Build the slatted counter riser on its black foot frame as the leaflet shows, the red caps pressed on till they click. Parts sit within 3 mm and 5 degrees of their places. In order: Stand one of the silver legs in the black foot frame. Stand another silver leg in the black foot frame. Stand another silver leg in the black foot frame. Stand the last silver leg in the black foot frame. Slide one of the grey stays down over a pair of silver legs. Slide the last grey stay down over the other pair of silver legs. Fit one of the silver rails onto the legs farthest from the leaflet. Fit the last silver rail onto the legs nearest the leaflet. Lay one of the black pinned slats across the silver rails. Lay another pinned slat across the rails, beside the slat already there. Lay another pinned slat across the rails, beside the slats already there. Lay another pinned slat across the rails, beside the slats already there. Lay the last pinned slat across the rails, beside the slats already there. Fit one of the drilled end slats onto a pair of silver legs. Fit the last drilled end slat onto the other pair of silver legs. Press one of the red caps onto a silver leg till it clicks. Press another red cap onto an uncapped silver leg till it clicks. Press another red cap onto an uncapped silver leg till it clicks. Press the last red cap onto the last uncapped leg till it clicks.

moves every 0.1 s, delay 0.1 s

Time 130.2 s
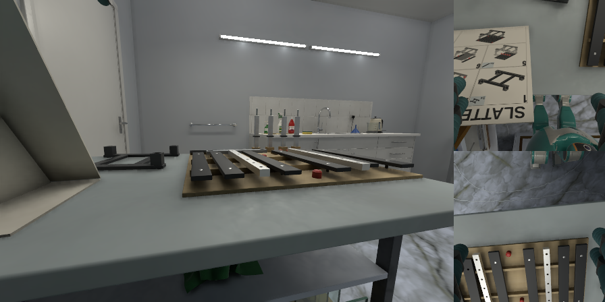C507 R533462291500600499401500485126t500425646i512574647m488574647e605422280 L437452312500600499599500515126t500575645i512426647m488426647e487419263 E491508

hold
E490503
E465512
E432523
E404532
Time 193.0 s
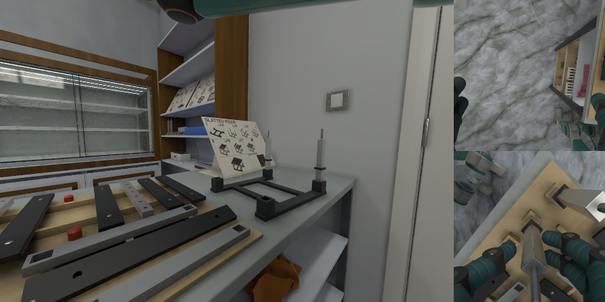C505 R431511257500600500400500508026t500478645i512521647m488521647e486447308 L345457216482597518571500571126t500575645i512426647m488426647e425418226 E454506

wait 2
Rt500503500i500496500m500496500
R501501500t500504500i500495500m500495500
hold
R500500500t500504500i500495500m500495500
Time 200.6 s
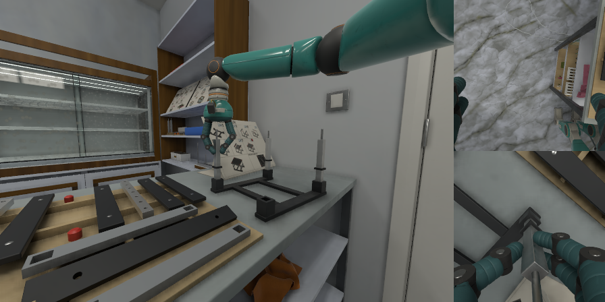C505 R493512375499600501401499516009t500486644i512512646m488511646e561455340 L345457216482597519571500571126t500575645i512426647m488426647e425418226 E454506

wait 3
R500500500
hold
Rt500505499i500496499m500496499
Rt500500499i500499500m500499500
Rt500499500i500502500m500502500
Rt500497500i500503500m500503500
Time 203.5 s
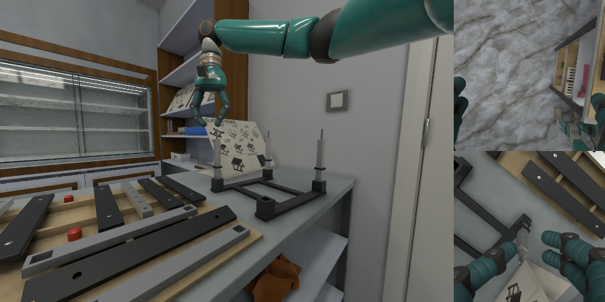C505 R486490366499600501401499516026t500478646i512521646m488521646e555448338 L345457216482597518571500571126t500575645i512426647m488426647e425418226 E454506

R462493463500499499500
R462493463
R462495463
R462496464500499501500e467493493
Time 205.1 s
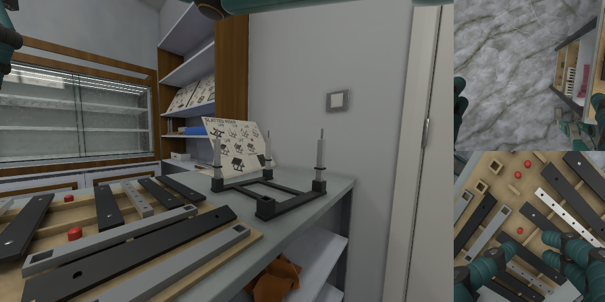C505 R424484296500600500401500511026t500478646i512521646m488521646e495440315 L345457216482597518571500571126t500575645i512426647m488426647e425418226 E454506

R484502449e480497472
R488503449499499500500e481499472
R493504448e483499473
R497504448500499500500e487497474
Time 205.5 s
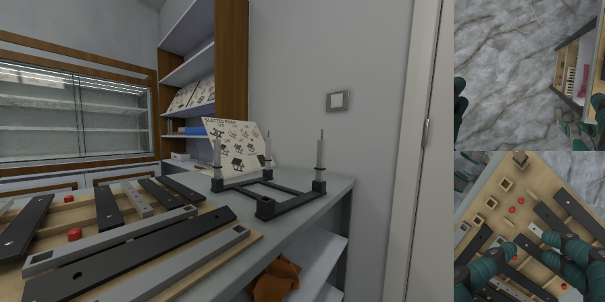C505 R417485274500600500400500509026t500478646i512521646m488521646e485440302 L345457216482597518571500571126t500575645i512426647m488426647e425419226 E454506

R502507451
R506506456
R507507468499499500500
R505506481
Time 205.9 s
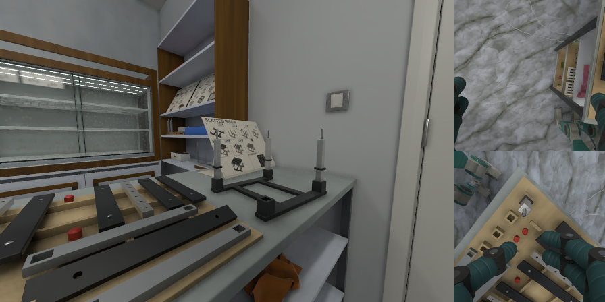C505 R417487252500600500400500509026t500478646i512521646m488521646e479439292 L345457216482597518571500571126t500575645i512426647m488426647e425418226 E454506

R503504492
hold
R500500500
hold
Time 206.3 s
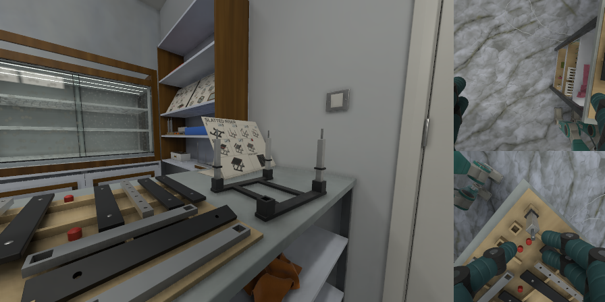C505 R418489247500600500400500508026t500478646i512521646m488521646e479439290 L345457216482597518571500571126t500575645i512426647m488426647e425418226 E454506

R500502500
R499510500
R499520500
R499527500
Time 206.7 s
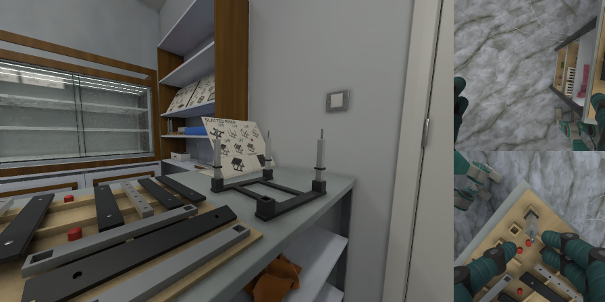C505 R418492247500600499400500508026t500478646i512521646m488521646e478440291 L345457216482597518571500571126t500575645i512426647m488426647e425418226 E454506

R499531501e498511505
R500531501e498511505
R500528500
R500524500
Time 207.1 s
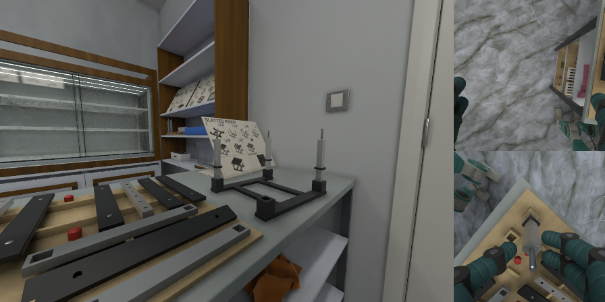C505 R418505247500600499400500508026t500478646i512521646m488521646e477445293 L345457216482597518571500571126t500575645i512426647m488426647e425418226 E454506

R500519500
R500511500
hold
hold
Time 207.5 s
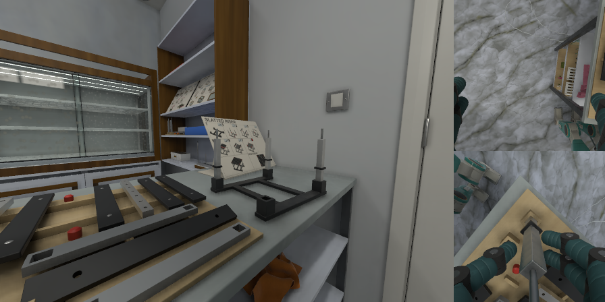C505 R418512247500600499400500508026t500478646i512521646m488521646e476450294 L345456216482597518571500571126t500575645i512426647m488426647e425418226 E454506

Rt500505500i500496500m500496500
R501500500i500495500m500495500
Rt500506500
Rt500506500i500495500m500495500
Rt500506500i500495500m500495500
Rt500506500i500495500m500495500
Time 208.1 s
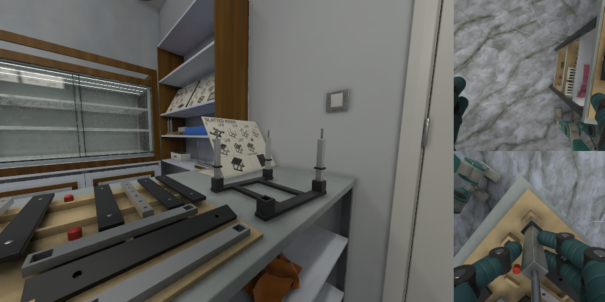C505 R418512247500600499400500507014t500484646i512516646m488516646e476450294 L345457216482597518571500571126t500575645i512426647m488426647e425418226 E454506

Rt500502499i500499500m500499500
Rt500505497i500497498m500497498
Rt500509495i500494497m500494497
Rt500511495i500492497m500492497
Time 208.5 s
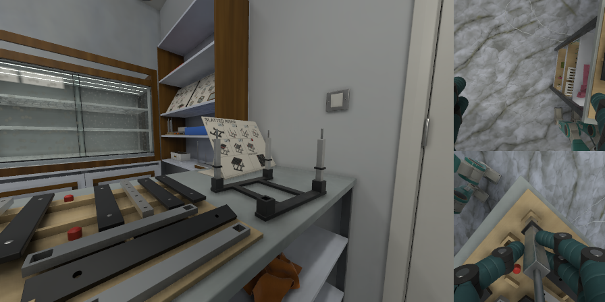C505 R418512247500600499400500508011t500487646i512514647m488514647e476450294 L345457216482597518571500571126t500575645i512426647m488426647e425418226 E454506

Ri500492497m500492497
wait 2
R500490500
R501480500
R502474501
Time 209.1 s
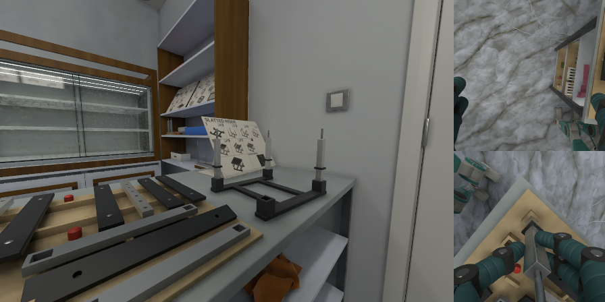C505 R418510247500600499400500508009t500488645i512514646m488514646e476449294 L345457216482597518571500571126t500575645i512426647m488426647e425418226 E454506

R506473504
R516475513501501500500
R526480522e521485527
R533485528500501500500e527488535
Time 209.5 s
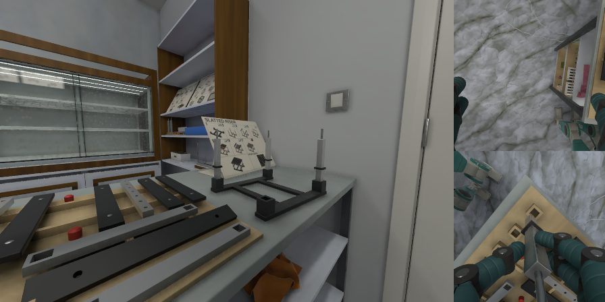C505 R422499249500600500400500508009t500488645i512514646m488514646e480443297 L345457216482597519571500571126t500575645i512426647m488426647e425418226 E454506

R537488531e531490537
R539491533500501499500
R539492533500501499500
R539494533500501499500
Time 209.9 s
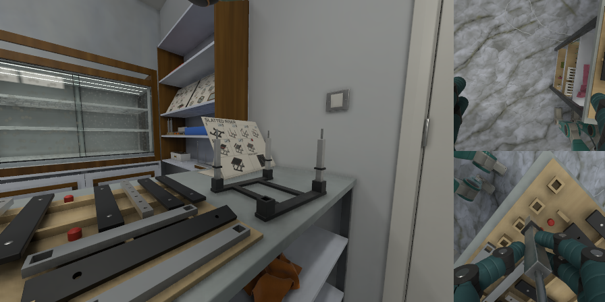C505 R438493262499600500400499509009t500488645i512514646m488514646e493439313 L345457216482597518571500570126t500575645i512426647m488426647e425418226 E454506

R540495533500502499500
R540496534e542499527
R539497533e545498524
R539497533501501499500
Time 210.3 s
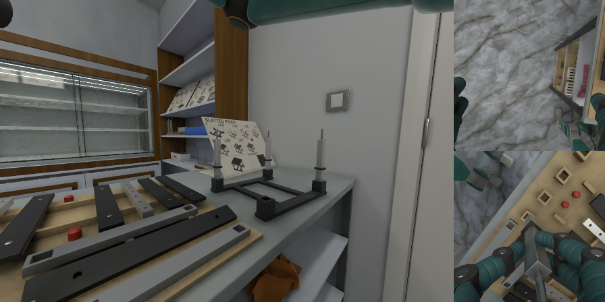C505 R455491277500600500401500512009t500488645i512514646m488514646e512439327 L345457216482597519571500570126t500575645i512426647m488426647e425418226 E454506

R539497533
R539499533500501499500
R540500533500501500500
R540500533500502500500
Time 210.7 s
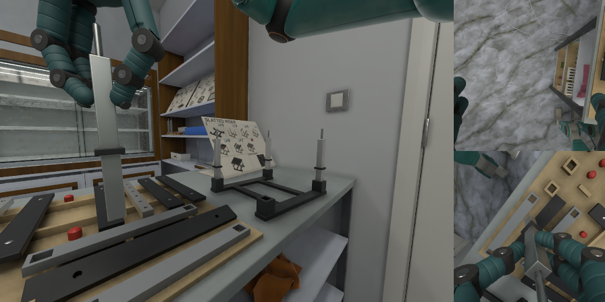C505 R473490292500600500401500513009t500488645i512514646m488514646e533440335 L345457216482597519571500570126t500575645i512426647m488426647e425418226 E454506

R539500533e555505503
R539501533500501499500e555504498
R539502533e554505494
R539504533500501499500
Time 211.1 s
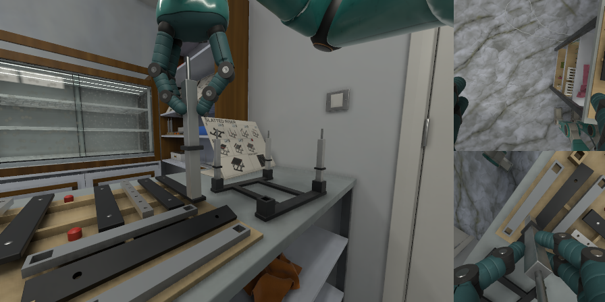C505 R490490306499600500401499515009t500488645i512514646m488514646e559443336 L345457216482597519571500570126t500575645i512426647m488426647e425418226 E454506

R539504533
R539506533501501499500
R538507533501502500500
R535510530
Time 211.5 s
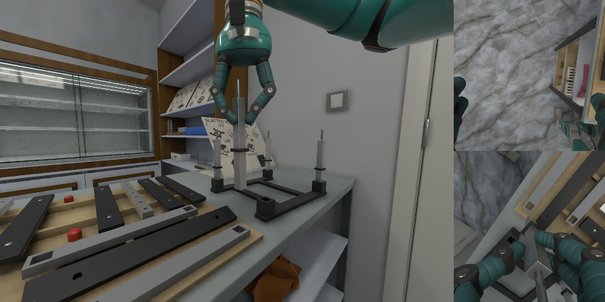C505 R508492321500600501401500516009t500488645i512514646m488514646e582446330 L345457216482597518571500570126t500575645i512426647m488426647e425419226 E454506

R530513525500501499500
R520514518
R511513510
R505508504
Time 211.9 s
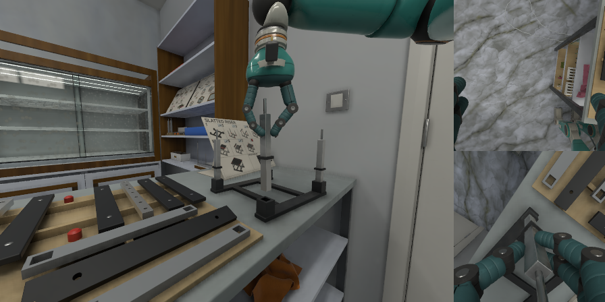C505 R521498332500600500402500518009t500488645i512514646m488514646e595447322 L345457216482597519571500571126t500575645i512426647m488426647e425418226 E454506

R501502501
hold
hold
R500500500500500502500
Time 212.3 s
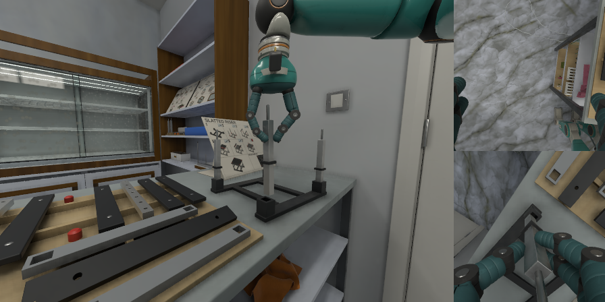C505 R523500333501600501402500518009t500488645i512514646m488514646e596447321 L345457216482597518571500571126t500575645i512426647m488426647e425418226 E454506

R499501500500500503500
R499504500500501503500
R500506500
R500504500
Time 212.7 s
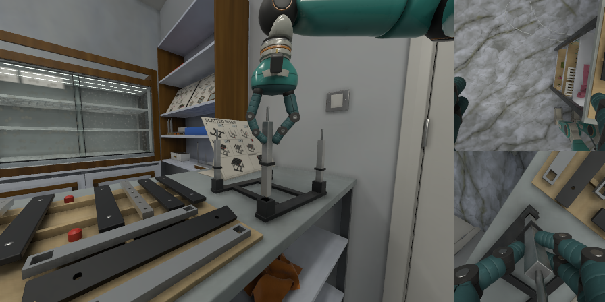C505 R522501333497600501402497519009t500488645i512514646m488514646e598447320 L345457216482597518571500571126t500575645i512426647m488426647e425418226 E454506

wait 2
R500500501
R500502501
R500504500
R500504500
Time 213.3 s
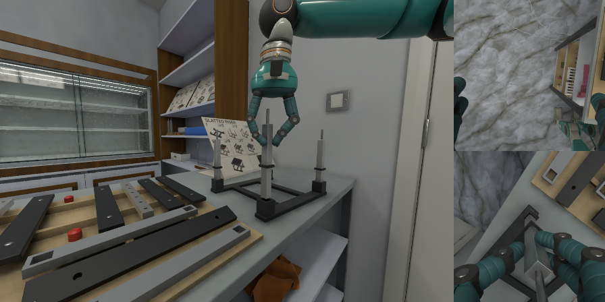C505 R522502333497600501402497519009t500488645i512514646m488514646e598447320 L345457216482597518571500571126t500575645i512426647m488426647e425418226 E454506

R500505500
R500505500
R500505500
R500505500
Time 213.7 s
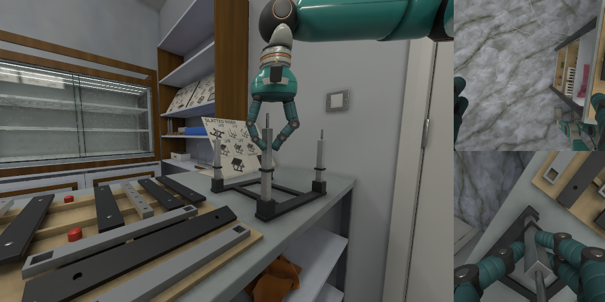C505 R522504333497600501402497519009t500488645i512514646m488514646e598447320 L345457216482597518571500571126t500575645i512426647m488426647e425418226 E454506

R500505500
R500504500
R500504500
R500505500
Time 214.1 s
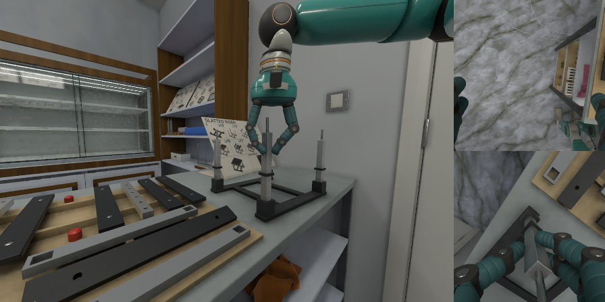C505 R522506333497600501402497519009t500488645i512514646m488514646e598447320 L345457216482597518571500571126t500575645i512426647m488426647e425418226 E454506

R500505500
R500505500
R500505500
R500505500
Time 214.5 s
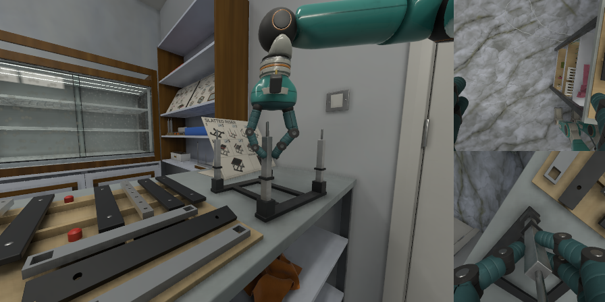C505 R522509333497600501402497519009t500488645i512514646m488514646e598447320 L345457216482597518571500571126t500575645i512426647m488426647e425418226 E454506

R500505500
R500505500t500509497i500492497m500492497
R500504500
hold
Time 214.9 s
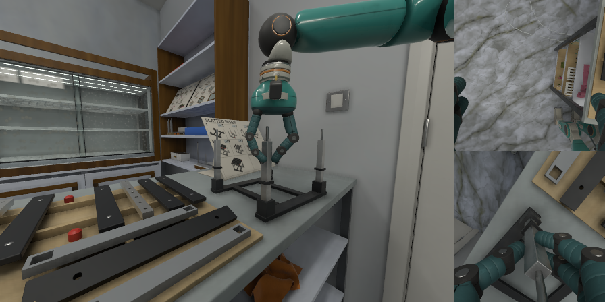C505 R522511333497600501402497519009t500488645i512514646m488514646e598447320 L345457216482597518571500571126t500575645i512426647m488426647e425418226 E454506

R500500500
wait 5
Rt500505498i500495498m500495498
Rt500501500i500499500m500499500
Rt500499500i500501500m500501500
Rt500497500i500503500m500503500
Rt500496500i500504500m500504500
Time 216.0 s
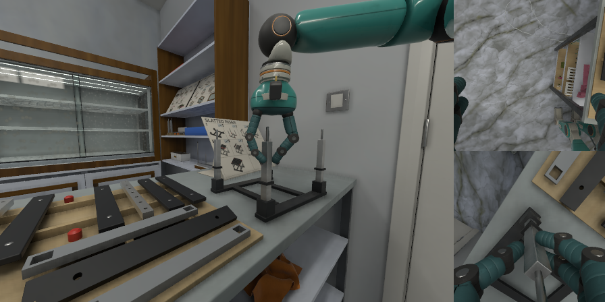C505 R522511333497600501402497519012t500486646i512515646m488515646e598447320 L345457216482597518571500571126t500575645i512426647m488426647e425418226 E454506

Rt500492500i500507500m500507500
hold
Ri500503500m500503500
hold
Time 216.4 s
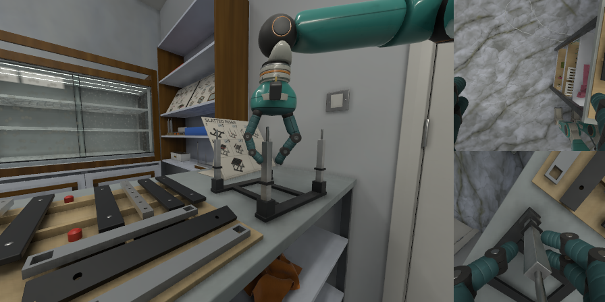C505 R522511333497600501402497519025t500479646i512521646m488521646e598447320 L345457216482597518571500571126t500575645i512426647m488426647e425418226 E454506

hold
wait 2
R500491500t500494500i500506500m500506500
R500481500
R500474500
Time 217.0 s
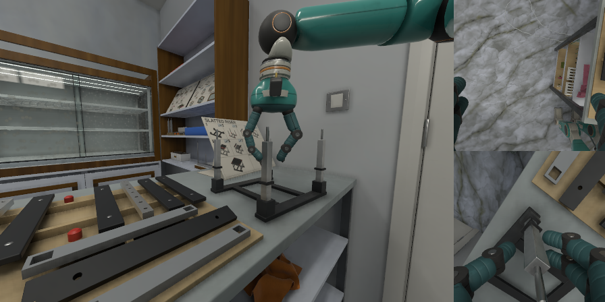C505 R522508333497600501402497519031t500475646i512523646m488523646e598447320 L345457216482597518571500571126t500575645i512426647m488426647e425418226 E454506

R500472499
R499474498
R497479497500501500500
R490488490500505500500
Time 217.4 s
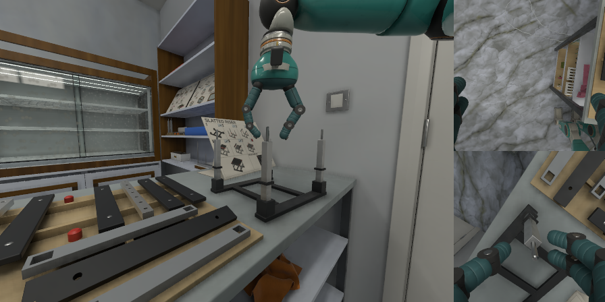C505 R522497333497600501402497519038t500472646i512527646m488527646e598447320 L345457216482597518571500571126t500575645i512426647m488426647e425418226 E454506

R482497482500510499500
R475505476500514499500
R471511472499516500500
R469516470499516500500
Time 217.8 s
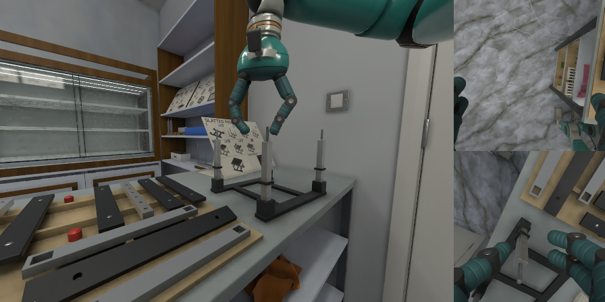C505 R513496324498600502406497535038t500472646i512527646m488527646e591447325 L345457216482597518571500571126t500575645i512426647m488426647e425418226 E454506

R469520470499517499500e460503521
R470524471500517499500
R471526471500516500500
R473530473499515500500
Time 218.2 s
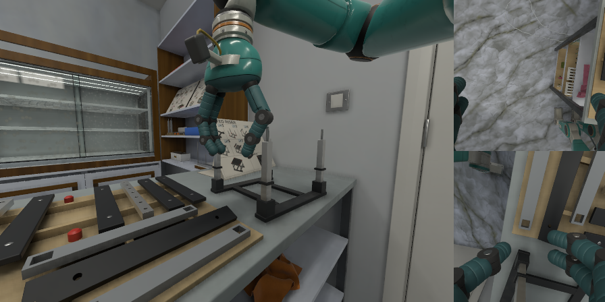C505 R500506311500600501418499557038t500472646i512527646m488527646e573449335 L345457216482597518571500571126t500575645i512426647m488426647e425418226 E454506

R474532475499514500500
R478532479499512501500
R483531483500510501500
R489525489500507501500
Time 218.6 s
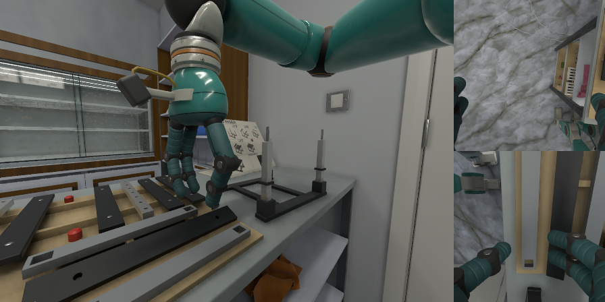C505 R489520301500600500431500572038t500472646i512527646m488527646e554455340 L345457216482597518571500571126t500575645i512426647m488426647e425418226 E454506

R494517494
R497509498500501500500
hold
hold
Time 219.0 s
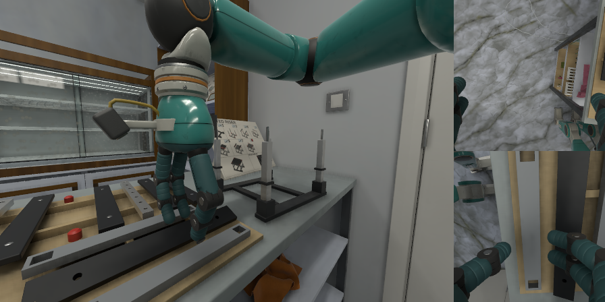C505 R487526298500600500434500575038t500472646i512527646m488527646e547460341 L345457216482597518571500571126t500575645i512426647m488426647e425418226 E454506

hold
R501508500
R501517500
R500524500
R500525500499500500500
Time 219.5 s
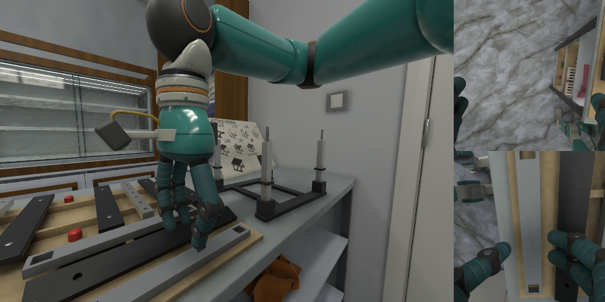C505 R487530298500600501434500575038t500472646i512527646m488527646e547462342 L345457216482597518571500571126t500575645i512426647m488426647e425419226 E454506

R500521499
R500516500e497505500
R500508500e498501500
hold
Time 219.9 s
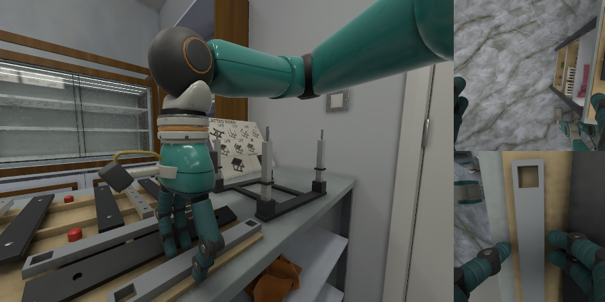C505 R487539298500600499434500575038t500472646i512527646m488527646e546467342 L345457216482597518571500571126t500575645i512426647m488426647e425418226 E454506

hold
hold
R500493500
R500484500
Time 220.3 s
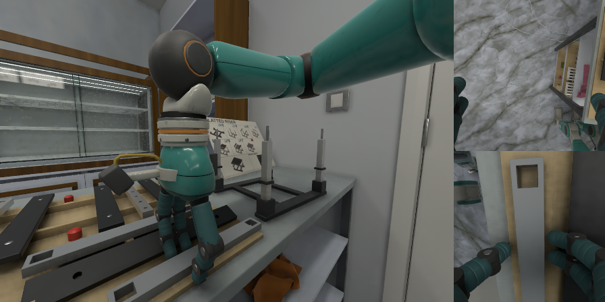C505 R487539298500600500434500575038t500472646i512527646m488527646e546466342 L345457216482597518571500571126t500575645i512426647m488426647e425418226 E454506

R500477500
R500475500
R500478500
R500484500
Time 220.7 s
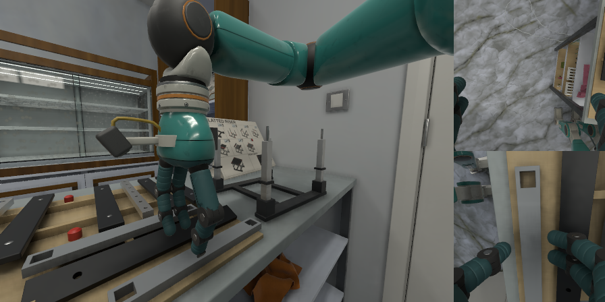C505 R487529298500600500434500575038t500472646i512527646m488527646e547462342 L345457216482597518571500571126t500575645i512426647m488426647e425418226 E454506

R500491500
hold
hold
hold
R500508501500500499500
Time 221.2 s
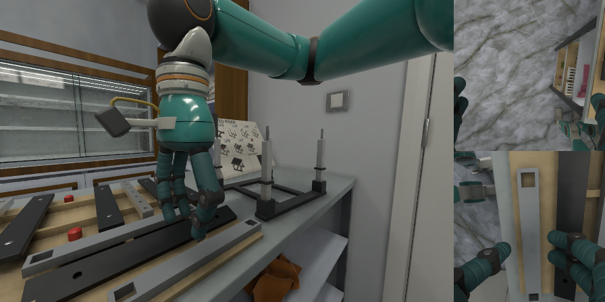C505 R487526298500600500434500575038t500472646i512527646m488527646e548459342 L345457216482597518571500571126t500575645i512426647m488426647e425418226 E454506

R500515502499500499500
R500520502499500499500
R500521502499501499500
R500518501
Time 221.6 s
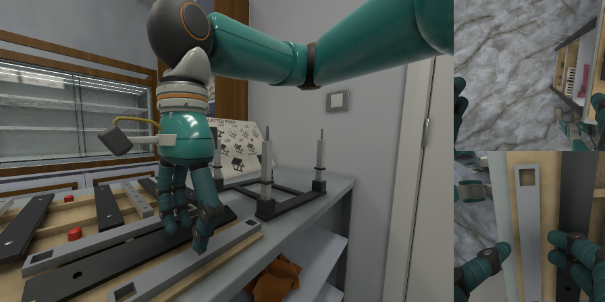C505 R487532299501600499434502575038t500472646i512527646m488527646e547463342 L345457216482597518571500571126t500575645i512426647m488426647e425418226 E454506

R500514500500500500500
R500507500
R500502500
hold
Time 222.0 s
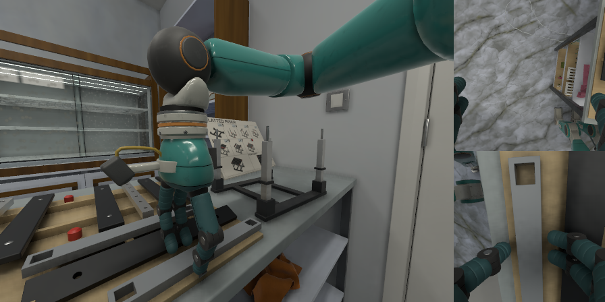C505 R487538299502600498435503576038t500472646i512527646m488527646e546466342 L345457216482597518571500571126t500575645i512426647m488426647e425418226 E454506

hold
R504500503
R509501505501500501500
R511501506
R510501506
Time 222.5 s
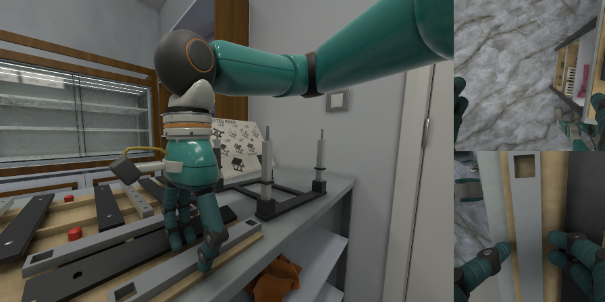C505 R489538300501600499435502576038t500472646i512527646m488527646e549466342 L345457216482597518571500571126t500575645i512426647m488426647e425418226 E454506

R508503505501500500500
R506505504
R503504502
hold
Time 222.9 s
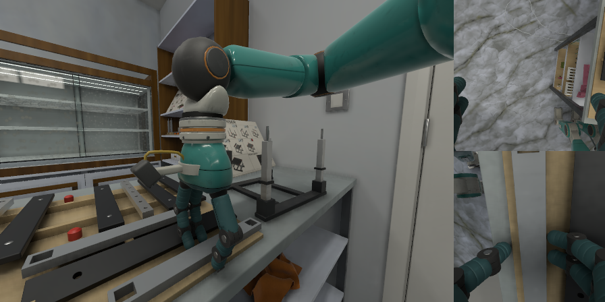C505 R492539302501600500435501576038t500472646i512527646m488527646e554466342 L345457216482597518571500571126t500575645i512426647m488426647e425418226 E454506

hold
R499500501t500506499i500496500m500496500
R499500502e499496499
Rt500505500i500496500m500496500
Rt500504500i500496500m500496500
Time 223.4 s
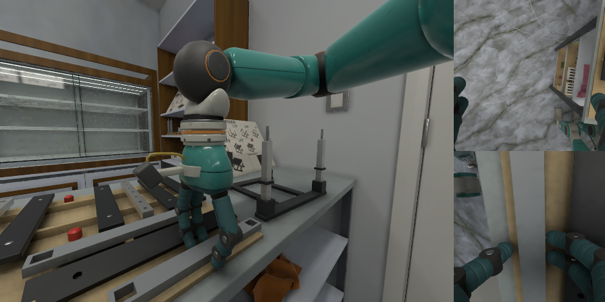C505 R492540303501600500435501576032t500476645i512524646m488525646e554465342 L345457216482597518571500571126t500575645i512426647m488426647e425418226 E454506

R500501500t500504500i500496500m500496500
Rt500505500m500496500
Rt500499500i500496500m500501500
Rt500503499i500498500m500498500
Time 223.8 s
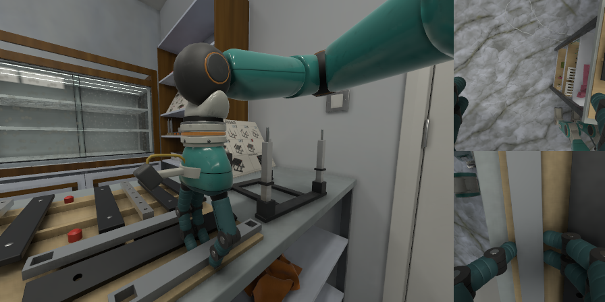C505 R492540303501600500435500576026t500478646i512521647m488522647e554465342 L345457216482597518571500571126t500575645i512426647m488426647e425419226 E454506

Rt500509497i500494498m500493498
Rt500515494i500490496m500489496
Rt500515494i500489496m500489496
Rt500515494m500489497
hold
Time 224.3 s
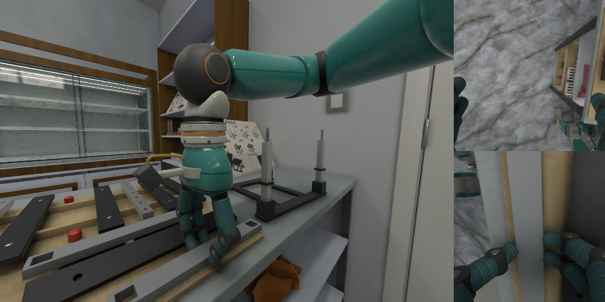C505 R492540303501600500435501576023t500480645i512520646m488520646e554465342 L345457216482597518571500571126t500575645i512426647m488426647e425419226 E454506

hold
R500491500
R500480500
R499473501
R499469503500498500500
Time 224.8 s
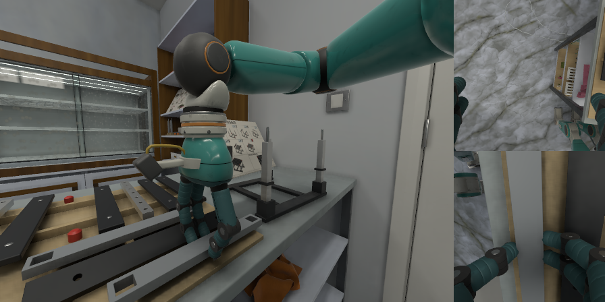C505 R492536303501600500435500576023t500480645i512520646m488520646e555463342 L345457216482597518571500571126t500575645i512426647m488426647e425419226 E454506

R496465513500496500500
R494463524500494500500
R495464531500492500500
R497465535500489500500
